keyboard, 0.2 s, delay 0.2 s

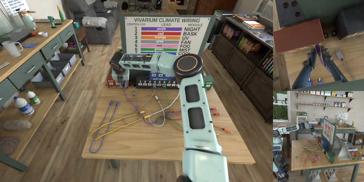R -91 607 686, 1 92 40, 100 1 -4, 19. Base. Camera 669, 0 70 72, 100 0 0

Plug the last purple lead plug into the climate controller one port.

> d7 r21 s11 z5
